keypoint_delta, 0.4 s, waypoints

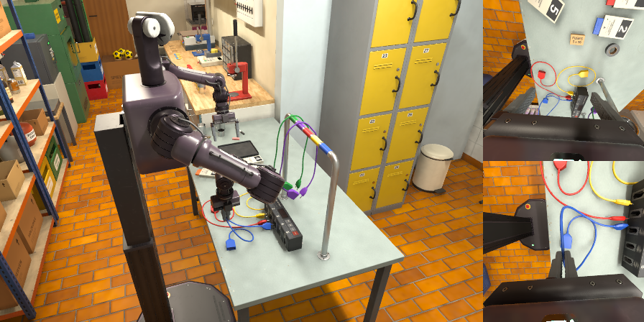R -95 945 1072, -3 100 9, 94 -1 34, 5. L -102 806 1529, 11 93 -35, 95 0 30, 110. Base. Camera 1873, -2 53 85, 100 3 0

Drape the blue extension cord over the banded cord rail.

R553399511499496530493497516 L500500500500500501500500501 B500500500
